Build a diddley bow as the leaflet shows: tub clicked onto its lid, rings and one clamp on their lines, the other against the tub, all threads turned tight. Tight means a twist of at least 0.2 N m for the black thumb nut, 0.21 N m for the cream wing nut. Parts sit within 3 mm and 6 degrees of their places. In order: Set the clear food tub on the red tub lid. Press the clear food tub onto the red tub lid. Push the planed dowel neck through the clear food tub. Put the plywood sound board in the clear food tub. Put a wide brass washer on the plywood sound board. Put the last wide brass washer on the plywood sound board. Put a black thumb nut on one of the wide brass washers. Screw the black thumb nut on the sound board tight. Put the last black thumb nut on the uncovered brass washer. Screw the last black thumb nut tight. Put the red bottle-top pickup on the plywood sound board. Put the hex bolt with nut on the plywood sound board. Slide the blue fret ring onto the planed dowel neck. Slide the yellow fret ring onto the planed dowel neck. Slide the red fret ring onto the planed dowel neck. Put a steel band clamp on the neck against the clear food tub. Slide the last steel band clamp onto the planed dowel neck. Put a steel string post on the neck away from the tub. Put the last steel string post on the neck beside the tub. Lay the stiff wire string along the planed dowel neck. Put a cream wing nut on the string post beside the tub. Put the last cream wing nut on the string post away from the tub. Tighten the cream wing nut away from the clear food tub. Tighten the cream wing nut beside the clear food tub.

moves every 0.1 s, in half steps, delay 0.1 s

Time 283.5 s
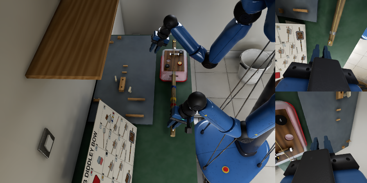C554 R499755509460592503408460502022e580752486 L520754380458591503589542485016e604755372

R397492447502488488504 L481476428499498508500
R397492447502488486500 L481474428497500509500
R399490447501488482500 L481474428497500507500
R403492449501488478500 L481476430499498506500
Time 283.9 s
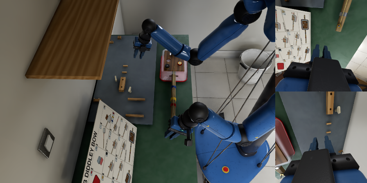C554 R479753499469595501405469494026e564745485 L516749366453588502587547485016e601754368

R407492450500488474503 L481476432499498506500
R418492456500488474500 L485480444499500506500
R432492464501490478500 L489484455499500504500
R438494469501492480500 L490486461499498504500
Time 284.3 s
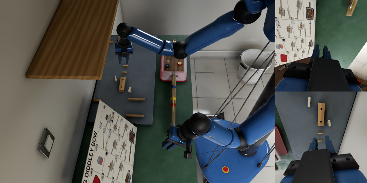C554 R460752488489599500402489485029e542727482 L512744353449586501585550486016e596752363

R443494473499494484500 L490486465499498504500
R445494474500494490500 L493488469499500504500
R461496482 L495492479
R483498495500498500500 L498496490
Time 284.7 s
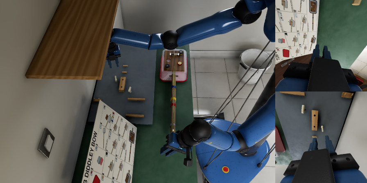C554 R447750481500600500402500480029e526702478 L510742345447585500584553486016e594751359

hold
hold
hold
hold
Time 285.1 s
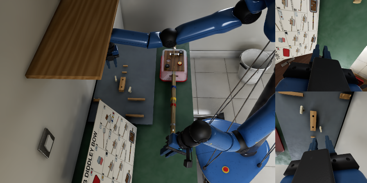C554 R446751481500600500402500480029e526701478 L510741345447585500584553486016e593751359

hold
R500500500 L498502500
hold
R500500502
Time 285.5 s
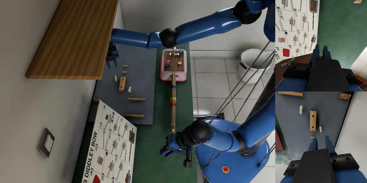C554 R446751481500600500402500480029e526702478 L510742345447585500584553486016e593751359

hold
hold
R500500500
R500510500e498508500 L502510498e500510500
R500526500e498524500 L502526500e500526500
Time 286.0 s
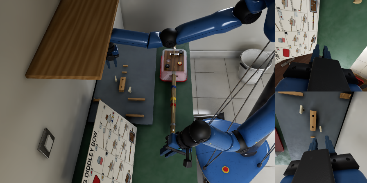C554 R446751482500600500402500480029e526702479 L510742345447585500584553486016e594751359

R500540500e500538500 L500540500e502540500
R500548500e500542500 L498550500e506544501
R500548500e500540500 L500548500e504542501
R500540500e500538500 L502540500e500540500
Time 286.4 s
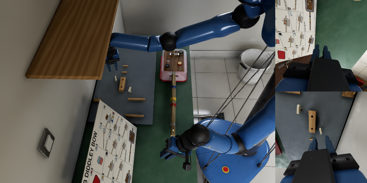C554 R446759482500600500402500480029e526709479 L510751344447585500584553486016e594758360

R502536500e500540500 L502536500e498540500
R502538500e500540500 L500538500e498540500
R500534500e500538500 L500532500e494538499
R500518500e498528500 L500518500e489528498
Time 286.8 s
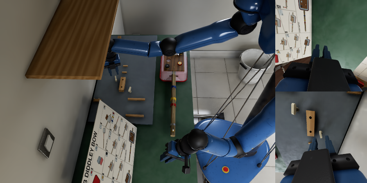C554 R446770481500600500402500480029e526720478 L510761344447585500584553486016e594769360

hold
hold
hold
hold
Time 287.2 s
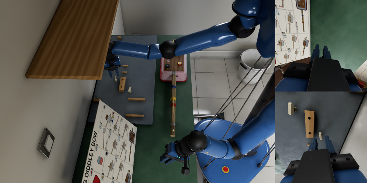C554 R446771481500600500402500480029e526721478 L510762344447585500584553486016e593771359

R500504500500500500497
R502520500500500500497
R504534499500502500500
R502532502
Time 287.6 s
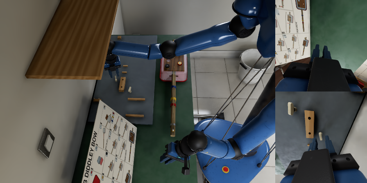C554 R446774481500600500402500480029e526723478 L510762344447585500584553486016e593771359

R502526502
R502522500
R502518500
R500510500
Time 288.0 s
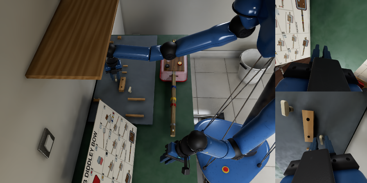C554 R447779482500600500402500481026e527724478 L510762344447585500584553486016e593771359

hold
hold
R500498500500500500474
hold
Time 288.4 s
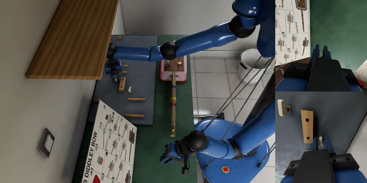C554 R447780482500600500402500481026e527724479 L510762344447585500584553486016e593771359

hold
hold
hold
hold
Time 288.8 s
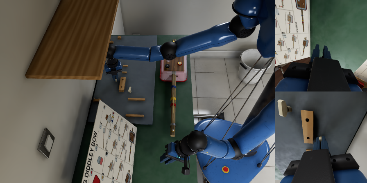C554 R447780482500600500402500481007e527724479 L510762344447585500584553486016e594771359

R500496500
R500482500
R500466500
R500460500
R502462500
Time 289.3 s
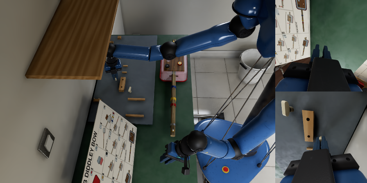C554 R446775482500600500402500481007e526723479 L510762344447585500584553486016e594771359

R502478500
R500494500
R500500500
hold
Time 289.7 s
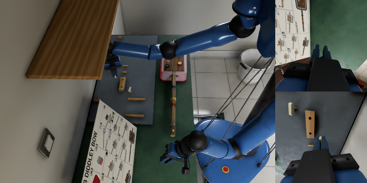C554 R447772482500600500402500481007e526722479 L510762344447585500584553486016e594771359

L499500504
L488500524501498496500
L473502549503496491504
L459502573502496489500
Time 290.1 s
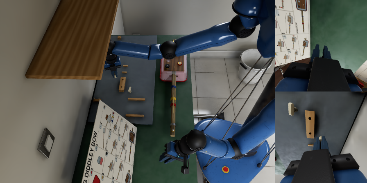C554 R447771481500600500402500481007e526722479 L508762348449586500585551487016e590770361

L450504591502496489507
L447504598504496489500
L447504598506496489503
L447504599506496487500
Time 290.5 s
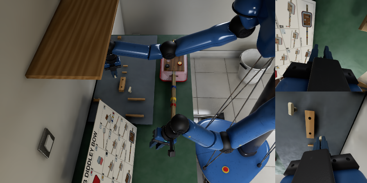C554 R446772482500600500402500481007e526722479 L497763368456590501590544491026e579764369

L449504599506496485503
L449504597505496481500
L450504595505496479500
L460504579505496479500
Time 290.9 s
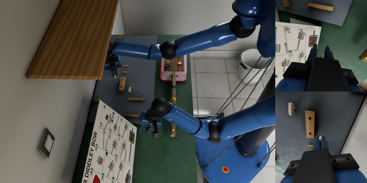C554 R447771482500600500402500481007e526722478 L485765390469595503595531496029e566753379

L473502559503498481500
L487500530
L497498509502500498500
L500498498
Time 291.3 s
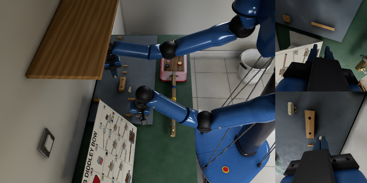C554 R446772482500600500402500481007e526722479 L480765401479598504598521497029e560747383

hold
B500500499
B499494490
B498484473
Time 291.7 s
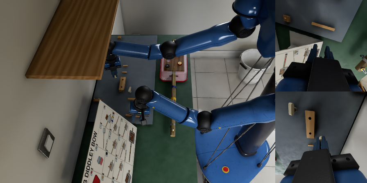C554 R447772482500600500402500481007e527722480 L480765401480598505598521497029e560747385

B496473456
B494466445
B494464442
R503500506498500500500 L503498506 B495468448
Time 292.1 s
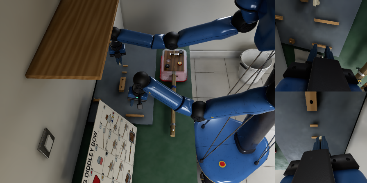C554 R457772521500600500400500495007e537722511 L478765436481598508596520483029e555747411

B496478462
B497489480
hold
hold
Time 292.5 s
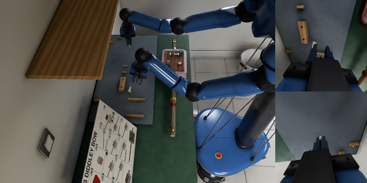C554 R468772549500600499400500505007e544722525 L481765462481598509594521474029e554747425

hold
hold
hold
hold
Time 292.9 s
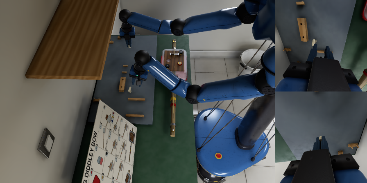C554 R467772546500600500400500505007e544722524 L480765459481598509594521474029e554747424

hold
hold
hold
L496502501500500498500
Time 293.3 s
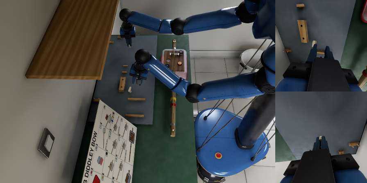C554 R467772547500600500400500505007e544722525 L480765460481598509594521474029e554747424

L478510499494500489500
L459518496489500481500
L453518495489500480500
L455518495491500479500
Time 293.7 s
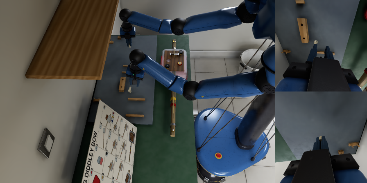C554 R467772547500600500400500505007e544722525 L474768460491600504596510473029e546735426

L469512495494500485500
hold
L500498500
hold
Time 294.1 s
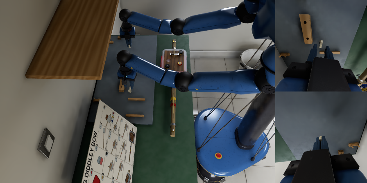C554 R467772547500600500400500505007e544722525 L469771459500600500596500473029e541726427

hold
hold
hold
L500498502
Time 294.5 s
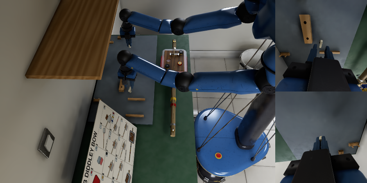C554 R467772547500600500400500505007e544722525 L469770459500600500596500473029e541726427

L500498502
hold
hold
L500518500500502500500
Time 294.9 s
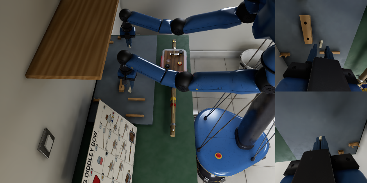C554 R467772547500600500400500505007e544722525 L469770459500600500596500473029e541726427

L500536500500504498497
L500536500
L500524500
L500520500
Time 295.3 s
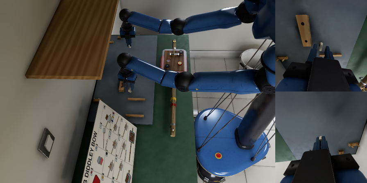C554 R467772547500600500400500505007e544722525 L468777459501600500596499472025e541726427

L500518500
hold
L502502500
L500500500500500500475
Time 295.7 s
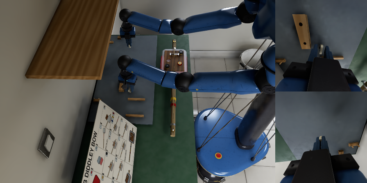C554 R467772547500600500400500505007e544722525 L468780459501600500596499472026e541727427

hold
hold
hold
L502496500
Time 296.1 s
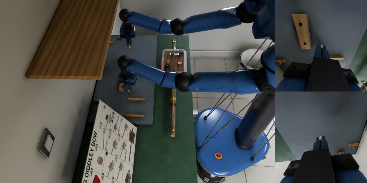C554 R467772547500600500400500505007e544722525 L468780459501600500596499472007e541727427

L502482500
L500468500
L500460500
L502462500
